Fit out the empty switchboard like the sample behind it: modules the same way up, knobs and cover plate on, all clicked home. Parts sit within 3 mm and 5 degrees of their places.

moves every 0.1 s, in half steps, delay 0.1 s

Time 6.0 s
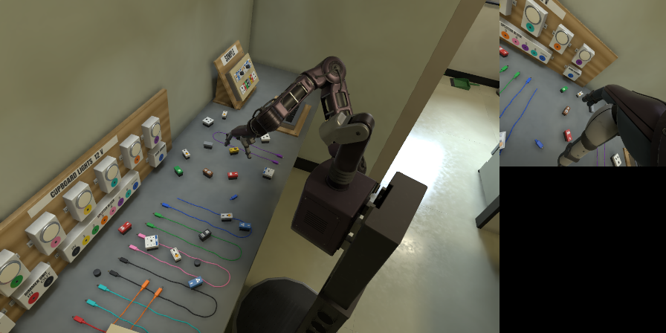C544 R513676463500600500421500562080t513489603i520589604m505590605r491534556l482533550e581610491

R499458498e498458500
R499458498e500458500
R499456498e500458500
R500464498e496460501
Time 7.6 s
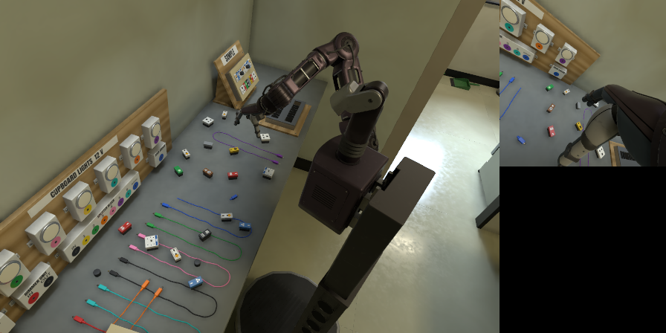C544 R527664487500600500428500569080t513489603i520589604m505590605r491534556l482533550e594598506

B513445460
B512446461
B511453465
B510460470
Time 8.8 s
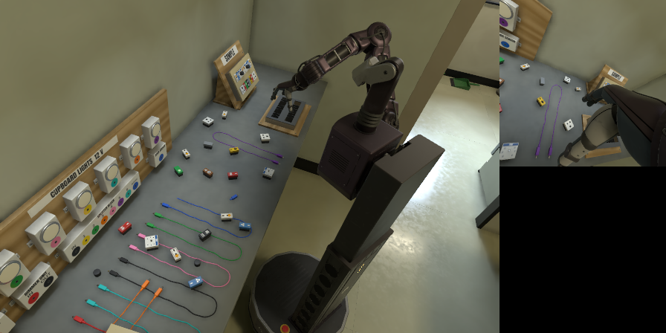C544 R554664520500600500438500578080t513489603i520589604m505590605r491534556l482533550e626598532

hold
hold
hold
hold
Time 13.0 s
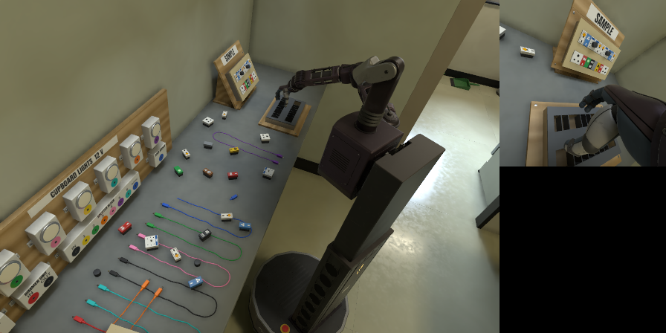C544 R565715595501600500457500590055t513505604i520573605m505574605r492534556l482533550e633643551

R443542392500532500500
R445540396500530500500e430518494
R448542399500530500500e426524491
R460548418500524500500e433530488
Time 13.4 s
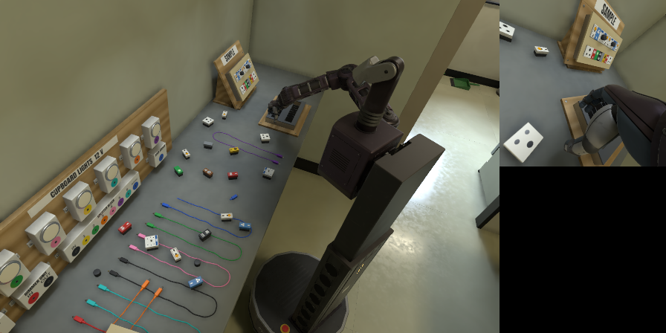C544 R554724574501600500477500597055t513505604i520573605m505574605r492534556l482533550e619647550

R472552444500516500500
R486546472500508500500
R496534489
R501518496
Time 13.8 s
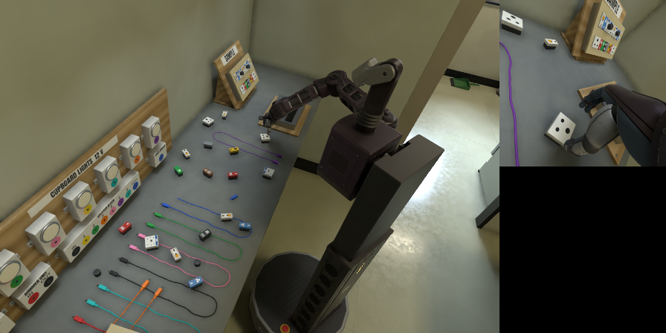C544 R550733567501600500485500599055t513505604i520573605m505574605r492534556l482533550e612654548

hold
hold
R497508497
R496520499498498501500
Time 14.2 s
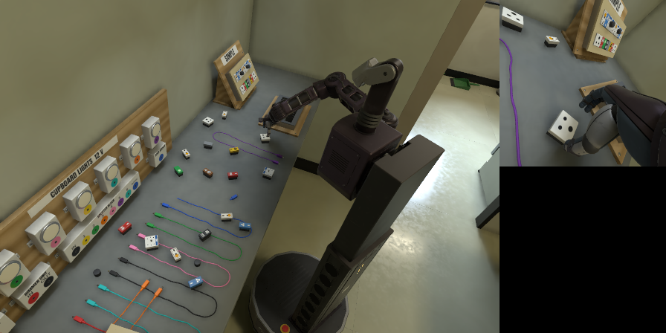C544 R550735567501600500485500599055t513505604i520573605m505574605r492534556l482533550e612655548

R496534499
R496542499500498500500
R497536497
R499524496t500507500i500493500m500494500
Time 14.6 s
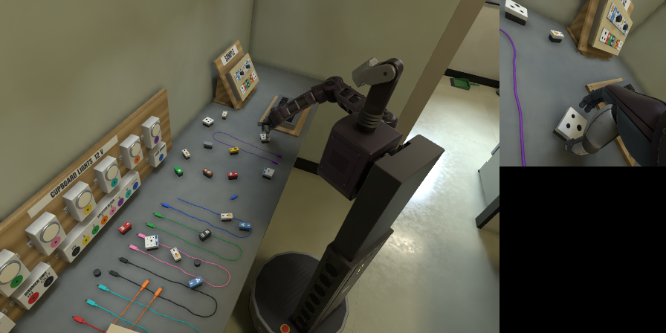C544 R550742567500600499483501599055t513505604i520573605m505574605r492534556l482533550e610660547

R501512496t500513500i500487500m500488500
R500506498t500513500i500487500m500488500
Rt500503500i500499500m500499500r500500499
R499502498t501506499i500499500m500500499r500500498l500500498
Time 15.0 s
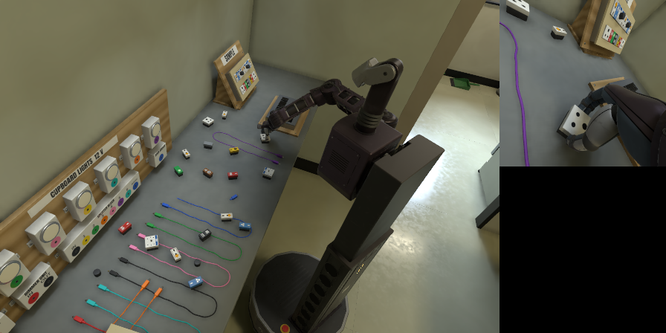C544 R550744567500600500483500599042t512511605i520566605m505566606r492534556l482533550e610662546

Rt501512498i499497499m500498498r500500497
Rm500496499l501500498
Rt501513498i499493499m500494499r500500497l501500498
hold
Rr500500498l501500498
R500492498r500500498l500500498
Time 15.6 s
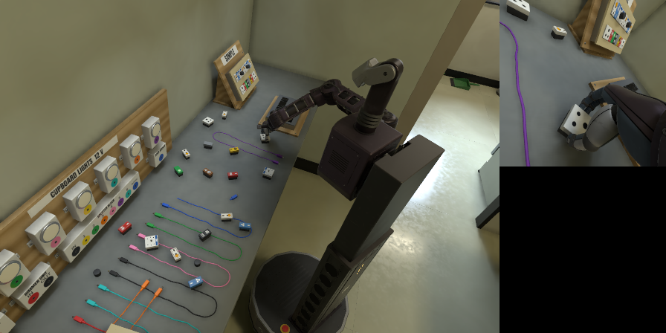C544 R549744567500600499483501599040t513513604i520566605m505566605r492533552l483533547e610662546

R500476498
R500446498r500500498l500500498e508462508
R499414498e518436510
R499402498e518434510
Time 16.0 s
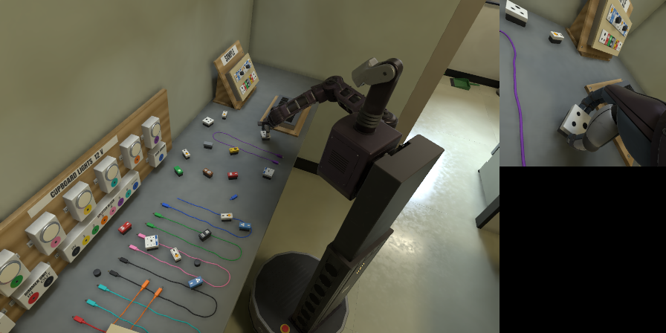C544 R550735567500600500483500599040t513513604i520566605m505566605r492533550l482533545e612655548

R499416496r500501498l500501499e519450507
R501450496500500500500e514468503
R500476500
hold
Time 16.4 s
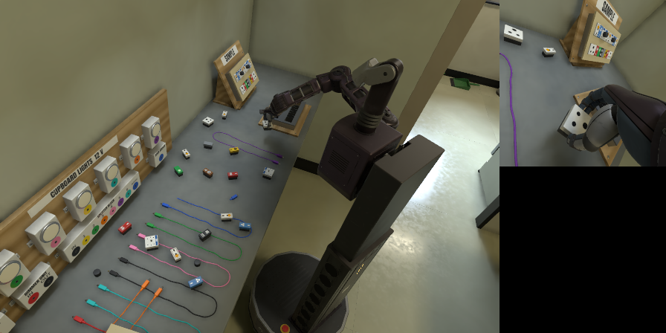C544 R550723567500600500483500599040t513513604i520566605m505566605r492534548l482534544e614647549

R499498498
hold
hold
B501495507
B503486518
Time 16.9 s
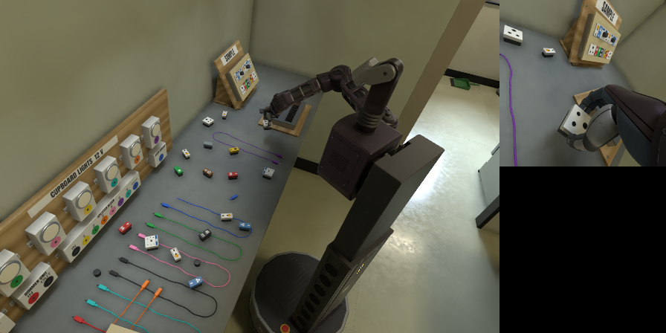C544 R549723567500600500483500598040t513513604i520566605m505566605r492534548l482534544e614647549

B506476531
B508467543
B511459554
B513452563
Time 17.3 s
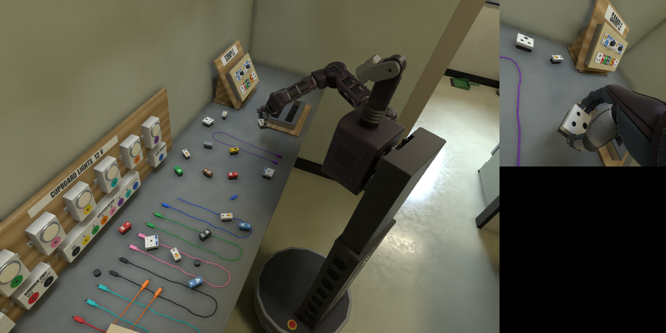C544 R542723569500600500471500596040t513513604i520566605m505566605r492534548l482534544e608647559

B515447570
B515444574
B516443576
B516443577
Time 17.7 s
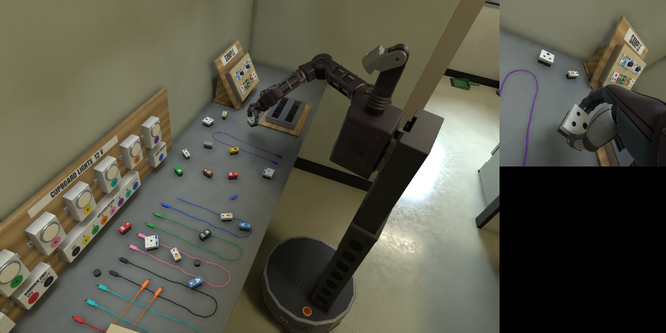C544 R528723571500600500451500587040t513513604i520566605m505566605r492534548l482534544e595647576

B516445574
B515447570
B513452563
B511458555
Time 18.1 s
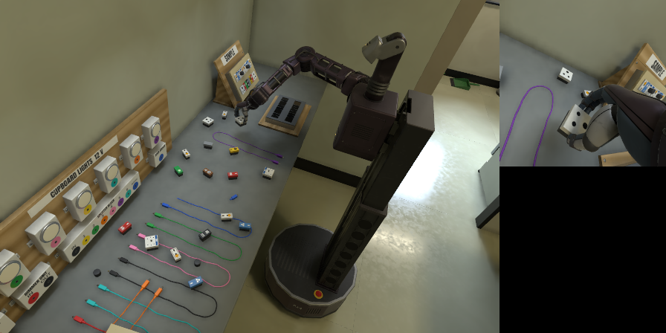C544 R513723570500600499432501574040t513513604i520566605m505566605r492534548l482534544e579647588

B509466545
B506475533
B503485520
hold
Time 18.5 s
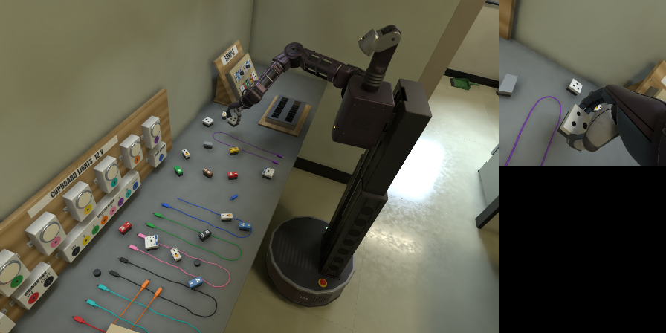C544 R508723568500600500426501567040t513513604i520566605m505566605r492534548l482534544e570647593

hold
hold
hold
hold
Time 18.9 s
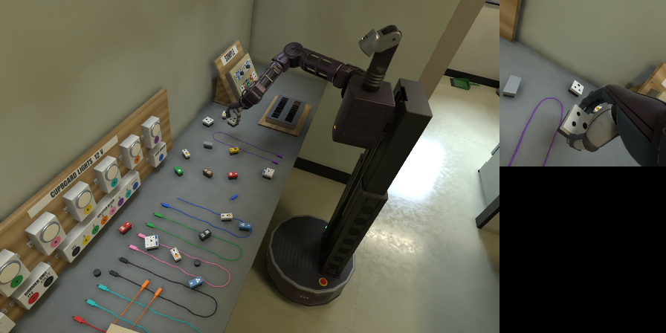C544 R508723568500600500426500567040t513513604i520566605m505566605r492534548l482534544e570647593

R519500509500486500500
R541498516500470500500
R571498529500448500500
R595498541500432500500e610500598
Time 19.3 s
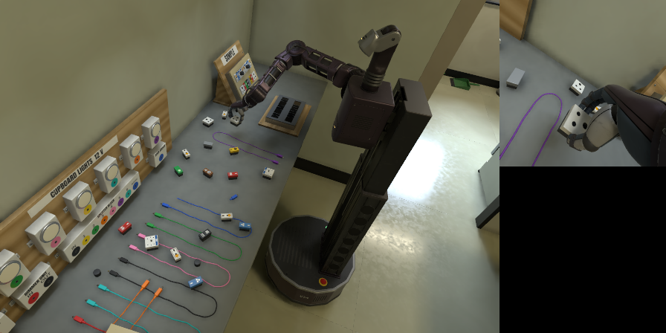C544 R515723572500600500414500552040t513513604i520566605m505566605r492534548l482534544e578646602

R609498544500422500500e640512603
R613500545500420500500e657522591
R611500545500420500500e658520571
R604500545500422498500
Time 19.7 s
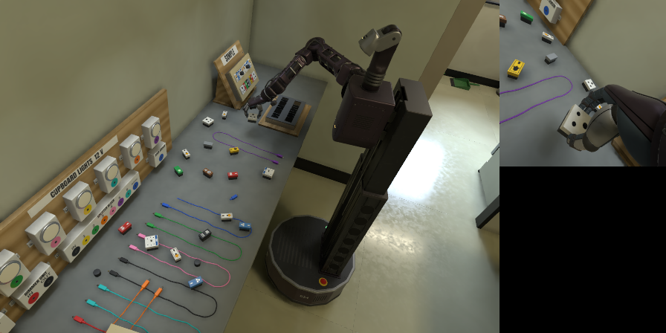C544 R538723582500600500400500498040t513513604i520566605m505566605r492534548l482534544e608649620

R592500538500430500500
R577500533498440500500e596500513
R569500531498448500500e586514508
R570500533500446498500e582522501
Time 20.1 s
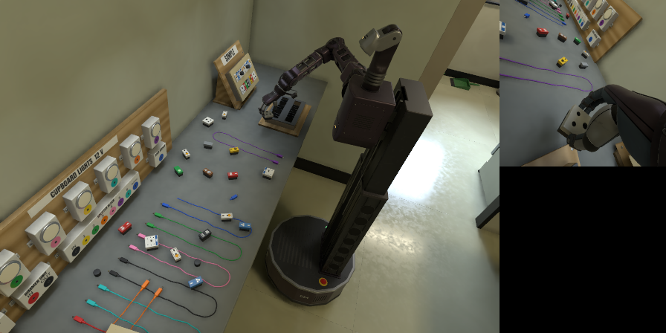C544 R555723589500600500411500455040t513513604i520566605m505566605r492534548l482534544e629649624

R575500532500444500500
R578500533500440500500
R589500540500432498500
R593502541500428498500
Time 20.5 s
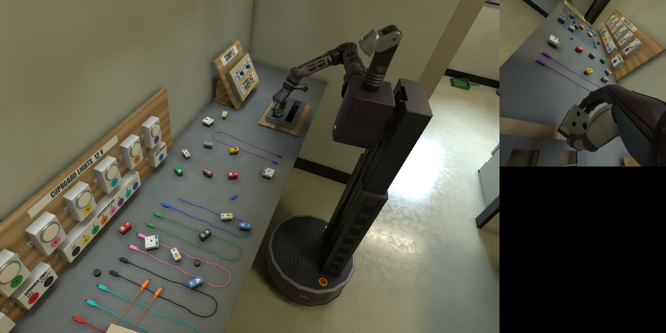C544 R574723598500600501442500419040t513513604i520566605m505566605r492534548l482534544e644653623

R577512533498440500500
R553522521498458500500
R526526510500478498500
R507522504
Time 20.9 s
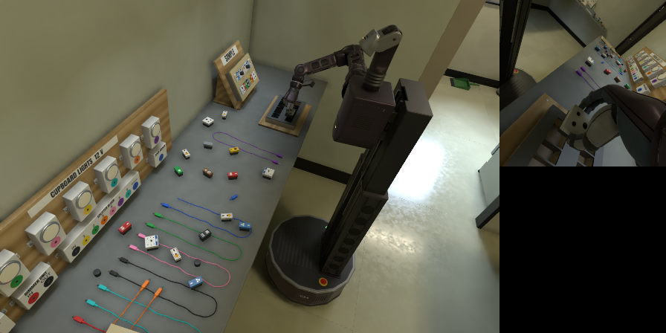C544 R583727602499600499464499407040t513513604i520566605m505566605r492534548l482534544e648654622

R500512500
hold
hold
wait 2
R497500497
